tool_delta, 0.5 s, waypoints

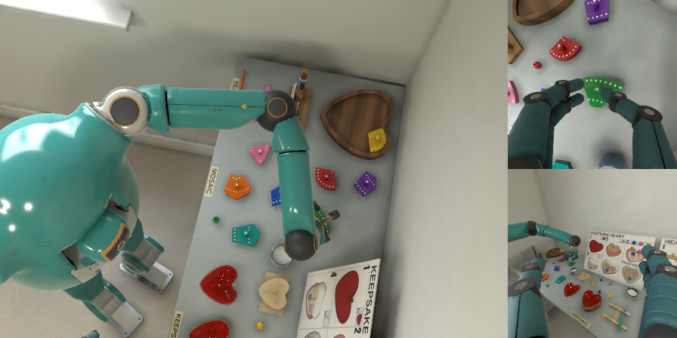R -250 1213 62, 92 7 38, 38 1 -93, 126, tips 0 -75 146, 12 74 147, -12 74 147. L 190 1533 462, 26 82 51, 52 32 -79, 22, tips 0 20 145, 12 -19 147, -12 -19 147. Base. Camera 1592, 2 93 36, 100 -2 0

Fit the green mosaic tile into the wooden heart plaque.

R499500500500500500500 L498507528500500500501t500500500i500500500m500500500 B500500500
